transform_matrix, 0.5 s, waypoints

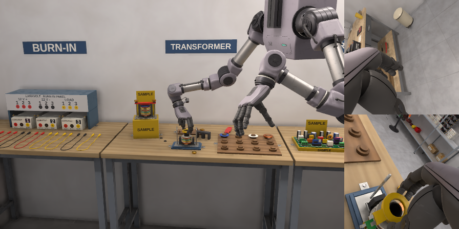R 389 -424 96, -2 0 -100, -29 96 0, 48, tips 15 15 124, 23 79 125, 5 78 125, -12 43 55, -28 40 51. L 361 395 352, -16 28 -95, -99 -2 16, 96, tips 15 12 123, 26 -105 124, 5 -106 125, -16 -106 122, -40 -102 103. Base. Camera 839 1382 686, -19 -95 -26, -98 20 -2
right matrix: -0.958 -0.287 -0.019 0.389 -0.287 0.958 -0.004 -0.424 0.019 0.001 -1.000 0.096; gripper: 0.048; thumb: 0.015 0.015 0.124; index: 0.023 0.079 0.125; middle: 0.005 0.078 0.125; ring: -0.012 0.043 0.055; little: -0.028 0.040 0.051
left matrix: -0.027 -0.986 -0.162 0.361 -0.960 -0.020 0.281 0.395 -0.280 0.163 -0.946 0.352; gripper: 0.096; thumb: 0.015 0.012 0.123; index: 0.026 -0.105 0.124; middle: 0.005 -0.106 0.125; ring: -0.016 -0.106 0.122; little: -0.040 -0.102 0.103
base: 0.000 0.000 0.000

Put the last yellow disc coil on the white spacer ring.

right matrix: -0.951 -0.306 -0.038 0.390 -0.306 0.952 -0.015 -0.423 0.041 -0.003 -0.999 0.085; gripper: 0.034; thumb: 0.016 0.026 0.123; index: 0.022 0.073 0.125; middle: 0.005 0.073 0.124; little: -0.027 0.039 0.052
left matrix: -0.028 -0.987 -0.158 0.361 -0.961 -0.017 0.276 0.395 -0.275 0.160 -0.948 0.352
